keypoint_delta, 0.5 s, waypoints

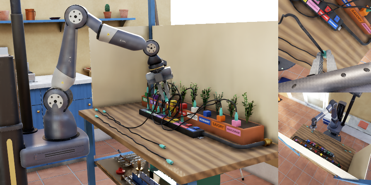R 107 305 1502, 27 96 -2, 95 -27 -14, 12. Base. Camera 505, -1 19 98, 100 4 0

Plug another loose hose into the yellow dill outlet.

R509535594534475588508485577
